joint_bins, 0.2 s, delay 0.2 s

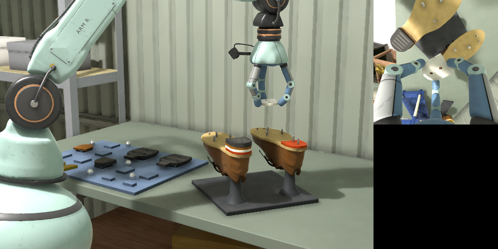R joints 37 24 78 6 70 -25, 433 -323 1039, 0 0 -100, 97 -24 0, 51, tips 0 -33 147, 29 17 146, -30 17 146. Torso joints 232. Base. Camera -780 -982 1295, 78 59 -23, 60 -80 -1

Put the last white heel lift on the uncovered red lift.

132 142 113 129 130 112 65 128 128 128 128 128 128 128 128 128 128 128 128 128
